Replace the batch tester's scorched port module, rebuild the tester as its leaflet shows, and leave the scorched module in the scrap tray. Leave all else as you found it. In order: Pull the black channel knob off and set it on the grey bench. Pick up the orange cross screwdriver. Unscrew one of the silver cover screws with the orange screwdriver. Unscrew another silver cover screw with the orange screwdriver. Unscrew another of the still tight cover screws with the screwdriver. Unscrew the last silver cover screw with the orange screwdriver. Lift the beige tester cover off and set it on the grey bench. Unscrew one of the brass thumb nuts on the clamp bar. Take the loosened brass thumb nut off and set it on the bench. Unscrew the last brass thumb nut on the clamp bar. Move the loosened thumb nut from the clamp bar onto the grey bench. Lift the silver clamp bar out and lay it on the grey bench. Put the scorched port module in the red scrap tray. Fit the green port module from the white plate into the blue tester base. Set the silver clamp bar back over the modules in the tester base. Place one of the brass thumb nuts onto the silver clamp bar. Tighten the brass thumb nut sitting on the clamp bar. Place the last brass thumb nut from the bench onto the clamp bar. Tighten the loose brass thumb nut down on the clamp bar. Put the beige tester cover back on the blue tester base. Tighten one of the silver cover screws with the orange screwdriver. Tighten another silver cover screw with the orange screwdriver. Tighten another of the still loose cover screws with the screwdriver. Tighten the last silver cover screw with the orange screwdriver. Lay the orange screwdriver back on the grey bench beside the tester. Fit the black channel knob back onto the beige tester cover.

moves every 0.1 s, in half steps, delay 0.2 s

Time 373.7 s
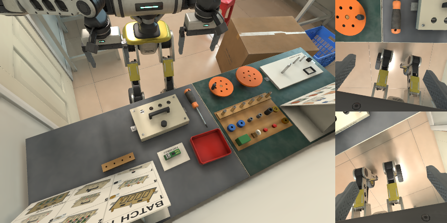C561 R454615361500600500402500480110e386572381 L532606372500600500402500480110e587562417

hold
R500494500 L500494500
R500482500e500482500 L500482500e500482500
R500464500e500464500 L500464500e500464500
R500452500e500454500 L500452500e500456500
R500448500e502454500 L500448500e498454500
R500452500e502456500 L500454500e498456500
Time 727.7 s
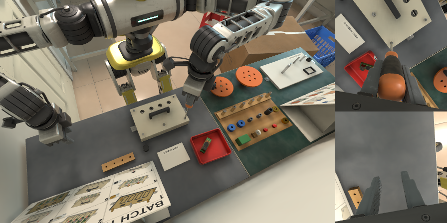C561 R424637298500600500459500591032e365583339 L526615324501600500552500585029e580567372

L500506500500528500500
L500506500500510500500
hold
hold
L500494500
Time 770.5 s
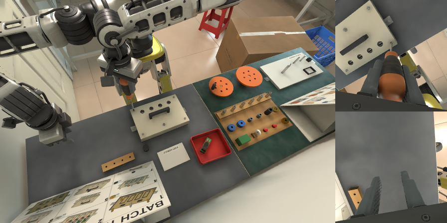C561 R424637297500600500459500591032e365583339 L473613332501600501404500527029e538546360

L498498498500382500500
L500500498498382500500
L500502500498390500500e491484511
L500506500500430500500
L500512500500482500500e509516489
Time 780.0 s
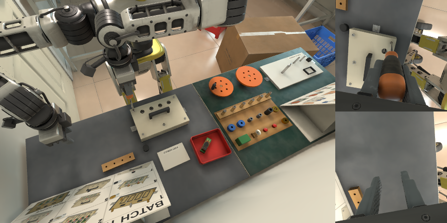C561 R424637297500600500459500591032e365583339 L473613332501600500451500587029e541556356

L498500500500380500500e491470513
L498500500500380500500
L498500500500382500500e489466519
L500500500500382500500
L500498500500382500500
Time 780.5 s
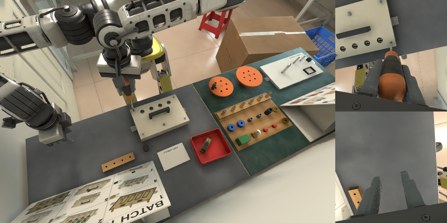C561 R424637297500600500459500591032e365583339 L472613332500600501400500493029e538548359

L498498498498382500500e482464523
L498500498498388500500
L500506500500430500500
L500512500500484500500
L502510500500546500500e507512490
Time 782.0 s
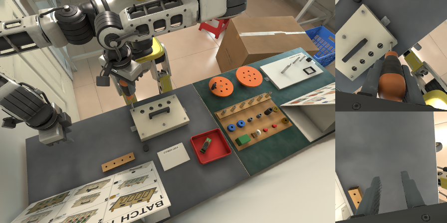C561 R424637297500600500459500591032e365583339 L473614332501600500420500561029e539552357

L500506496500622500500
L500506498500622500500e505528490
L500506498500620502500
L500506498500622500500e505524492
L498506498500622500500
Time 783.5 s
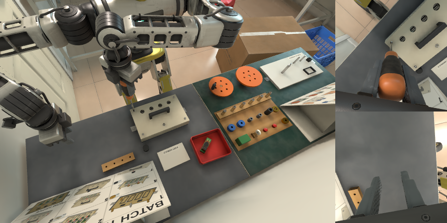C561 R424637297500600500459500591032e365583339 L473614331500600499582500442029e541569352

hold
hold
L500498500500450500500
L502500498500400500500
L502500498500382500500e500482504
L502500500500382500500
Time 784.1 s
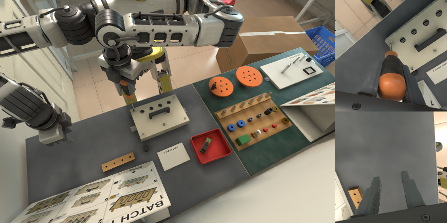C561 R424637297500600500459500591032e365583339 L473613331500600499593500464029e541568352

L502498502500382500500e502478506
L502500502500382500500
L502500502500382500500e499476508
L500500502500380500500
L500498502500380500500
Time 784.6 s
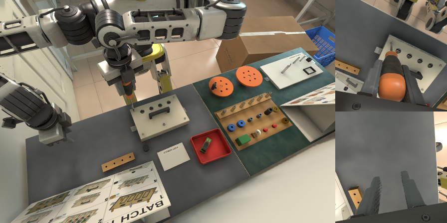C561 R424637297500600500459500591032e365583339 L473614331500600499574500568029e541563353

L500500502500382500500e497474508
L500500500500382500500
L500500502500380500500
L498500502500380500500e495472512
L498498502500382500500
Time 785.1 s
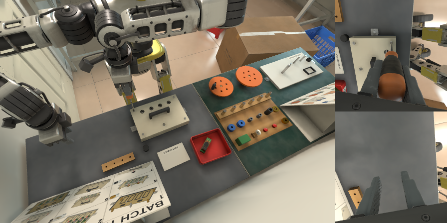C561 R424637297500600500459500591032e365583339 L473613332501600500471500596029e541557356

L498498500500382500500e491470513
L498500500500382500500
L498500500500382500500e489468517
L498500500500380500500
L500498500500380500500
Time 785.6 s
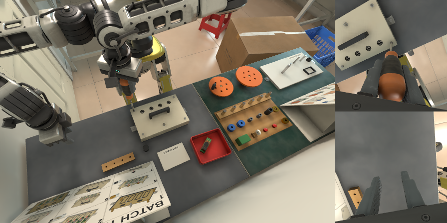C561 R424637297500600500459500591032e365583339 L473614332500600501401500516029e539549359

L500498500498382500500e485464521
L500500498498382500500
L498500498500390500500e478468523
L498506498500430500500
L500512500500482500500
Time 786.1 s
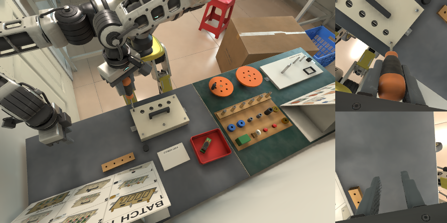C561 R424637297500600500459500591032e365583339 L472614332500600500442500419029e534540364

L502510502500544500500
L502506502500590500500
L502506500500610500500e519530479
L502506500500614500500
L502506500500614500500
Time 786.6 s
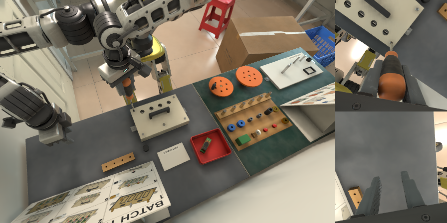C561 R424637297500600500459500591032e365584339 L472615332500600500425500434029e535541363

L502506500500614500500e515534483
L502506498500614500500
L502506498500614500500e511530485
L502506498500614500500
L502506498500614500500
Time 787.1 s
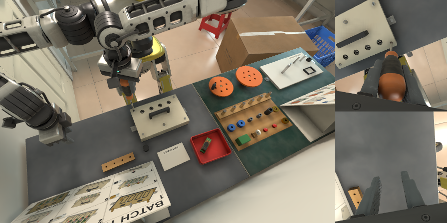C561 R424637298500600500459500591032e365584339 L473615332501600500405500532029e539549359

L502506498500614500500e509530489
L502506496500614500500
L500506498500614500500e505526490
L500506496500614500500
L500506498500614500500
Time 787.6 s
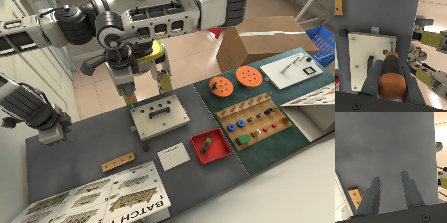C561 R424637298500600500459500591032e365583339 L473615332501600500481500598029e541557356

L500506498500614500500e503526492
L500506498500616500500
L498506498502616500500e502522494
L498506498502616500500
L498506498500608500500
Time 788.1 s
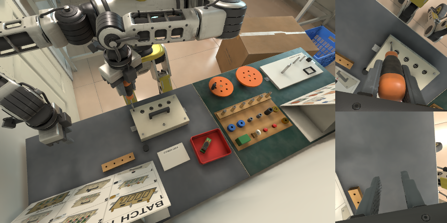C561 R424637298500600500459500591032e365583339 L473615331501600499575500566029e541563354

L500506500500570502500
L500506500500530502500
hold
hold
L500494500
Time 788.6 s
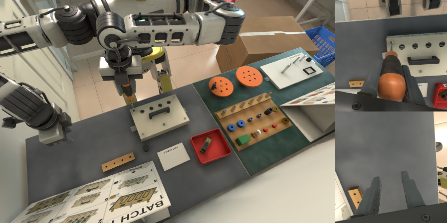C561 R424637297500600500459500591032e365583339 L473615331500600499599500511029e542567353

L500484498500498500500e498484504
L505480490500470500500
L509482481500438500500
L512496475500412500500
L514498471500400500500e500484504
L514496471500396500500e500480506
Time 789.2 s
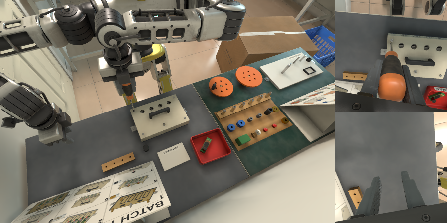C561 R424637298500600500459500591032e365583339 L474612329500600499594500534029e541564353

L514496471500394500500e500484506
L514496469500394500500e496486504
L514496469500396500500e496486504
L514496471500396498500e494484506
L514496471500396500500
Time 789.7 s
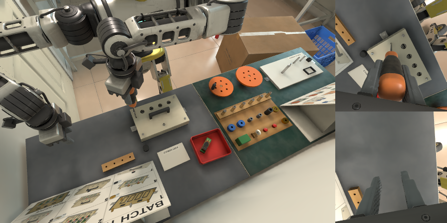C561 R424637297500600500459500591032e365583339 L478611321500600500525500597029e541560354

L514496471498396500500
L514496471500396500500
L514496471500396500500e488486503
L514496471500396500500e488484505
L512496473498404500500e488490501
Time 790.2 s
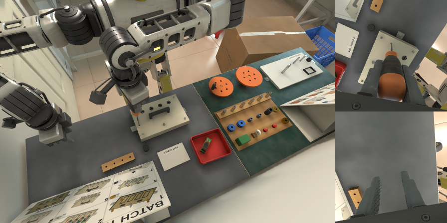C561 R424637297500600500459500591032e365583339 L481610313500600501433500574029e539557355

L510498477500420500500e490494501
L507498486500452500500
hold
hold
L500500500500500500500
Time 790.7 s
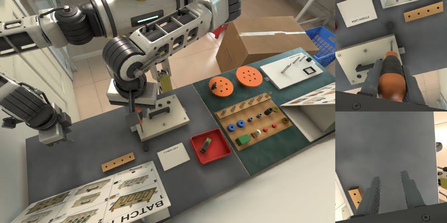C561 R424637297500600500459500591032e365583339 L484609306500600501400500507029e537555356

L500500500500494500500
L498504500500470500500
L496506500500442500500
L496508500500430500500
L498508500500434500500e494492504
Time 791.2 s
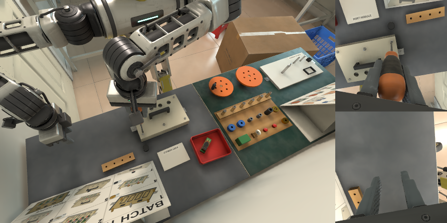C561 R424637297500600500459500591032e365583339 L484610306500600501400500496029e536555356

L498512500500458500500
L498516500
L500516500500498500500
L502512500500508500500
L502506500500550500500
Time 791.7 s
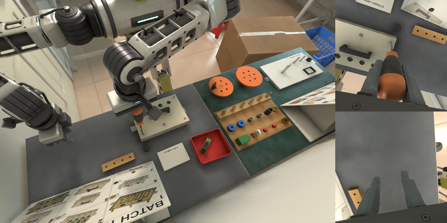C561 R424637297500600500459500591032e365584339 L484613306500600501412500453029e535554356

L502506500500594500500e506514494
L502506498500614500500
L502506498500618500500
L502506498500620500500e508518495
L502506498500620502500
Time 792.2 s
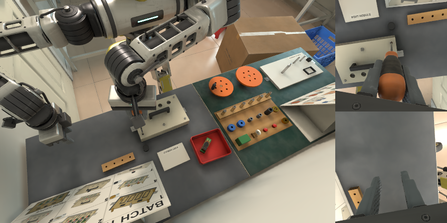C561 R424637298500600500459500591032e365584339 L484614306500600501400500508029e537557355

L502506498500620502500e506514494
L502506498500620500500
L500506498500618500500
L500506498500618500500e504516496
L500506496500620500500
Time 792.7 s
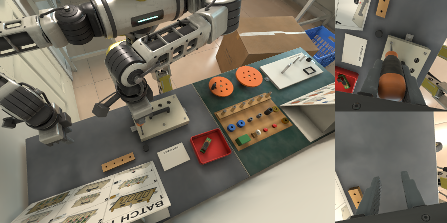C561 R424637298500600500459500591032e365583339 L485614306501600500462500593029e538561354

L500506498500620500500
L500506498500620500500e500512494
L500506498502620502500
L498506498502620500500
L498506498500620500500e500510498
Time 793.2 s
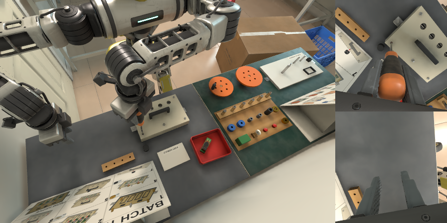C561 R424637297500600500459500591032e365583339 L485614306501600499566500575029e539565353

L498506500500618500500
L500504500500610502500
L500498500502570500500
L500492498502520500500
L500492500500456500500e498486502
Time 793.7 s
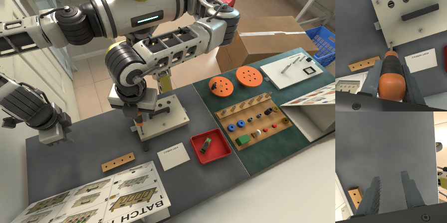C561 R424637298500600500459500591032e365584339 L484614306500600499597500478029e539568352

L502496502500406500500e502484504
L502498500500386500500
L502498500500382500500
L502500502500382500500e502484504
L502500502500382500500
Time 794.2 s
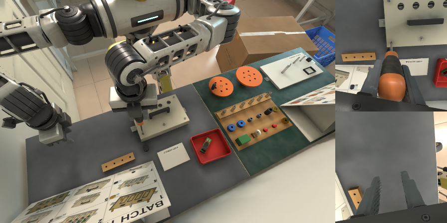C561 R424637297500600500459500591032e365584339 L484613305500600500597500524029e539566352

L500498502500380500500
L500500502500380500500
L500500502500382500500e496484504
L500500502500382500500
L498498502500382500500
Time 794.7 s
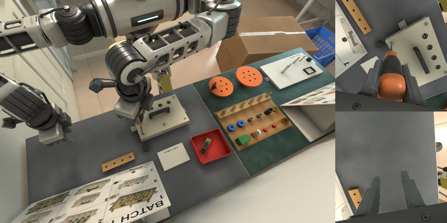C561 R424637297500600500459500591032e365583339 L485613306500600500521500598029e539563353

L498500502500380500500e494484504
L500500500500380500500
L498500500500382500500e492482505
L498498500500382500500
L498498500500380500500
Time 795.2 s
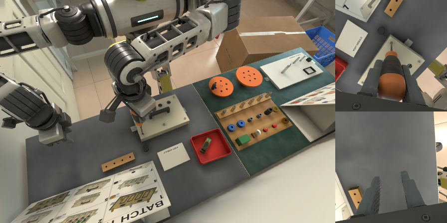C561 R424637297500600500459500591032e365583339 L484613306501600500421500562029e538559354

L498500500500380500500e493482508
L498500500500382500500
L498498498500382500500e491480509
L500500498500382500500
L500500498498380500500e491480509
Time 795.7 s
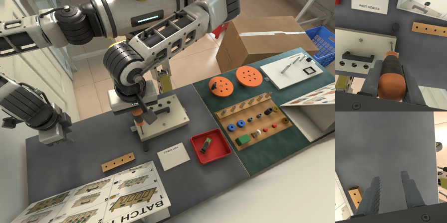C561 R424637297500600500459500591032e365583339 L484613306500600501410500456029e535554356

L500500500498388500500
L500506500500432500500
L500512500500484500500
L500510500500546500500e504508496
L502508500500594500500e509514493
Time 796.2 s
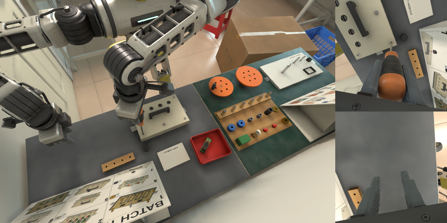C561 R424637297500600500459500591032e365583339 L484613306500600500484500401029e533550358

L502506500500616500500e511520491
L502506500500620500500
L502506500500620500500e511522491
L502506500500622500500
L502506500500622500500e509520493
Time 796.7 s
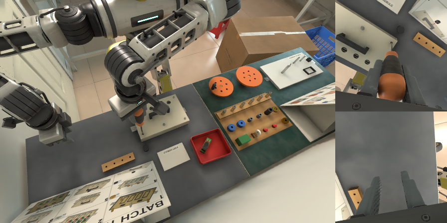C561 R424637298500600500459500591032e365583339 L484614306500600501420500441029e535554356

L502506500500622500500
L502506498500620500500e506518494
L502506498500620500500
L502506498500622500500e506518494
L502506498500622500500
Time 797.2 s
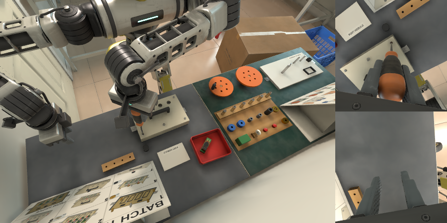C561 R424637298500600500459500591032e365583339 L484614306501600500411500546029e537559354

L502506496500620500500e504516494
L500506496500620500500
L500506498500622500500e504514496
L500506498500622500500
L500506498500622500500
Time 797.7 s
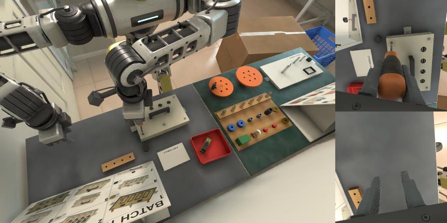C561 R424637297500600500459500591032e365583339 L485614306501600500503500600029e538563353

L500506498502622500500e502516496
L498506498502620500500
L498506498500620500500e502510498
L498506500500622500500
L500506500502614500500
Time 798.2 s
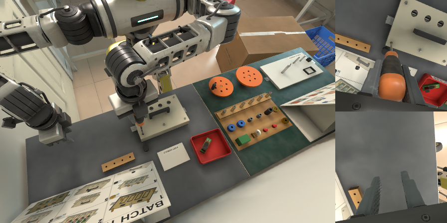C561 R424637297500600500459500591032e365583339 L484614305501600499591500541029e539566352

L500506498502572500500
hold
L500506500500506500500
hold
hold
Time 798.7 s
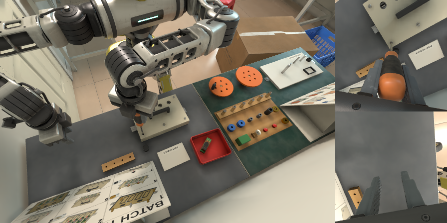C561 R424637298500600500459500591032e365583339 L484614305500600500594500467029e539568352

L500498500
L500492500500492500500e502490504
L502492500500450500500e500484504
L504496500500406500500e500488502
L502498500500386500500
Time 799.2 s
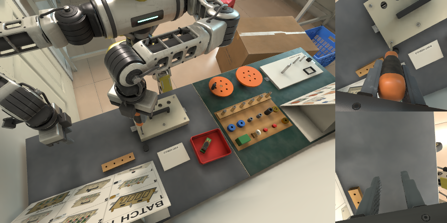C561 R424637297500600500459500591032e365583339 L484613305500600499596500473029e539567352

L502500500500382500500e498490502
L502500502500382500500
L502498502500380500500
L500498502500380500500e498486504
L500500502500382500500
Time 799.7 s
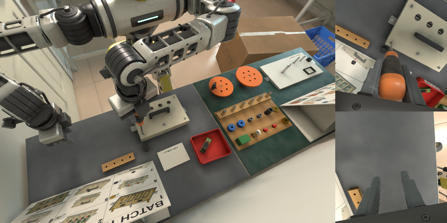C561 R424637297500600500459500591032e365583339 L485613306500600500570500571029e539565353

L500500502500382500500e498484504
L500500502500380500500
L498498502500380500500
L498500502500382500500e496484506
L498500500500382500500
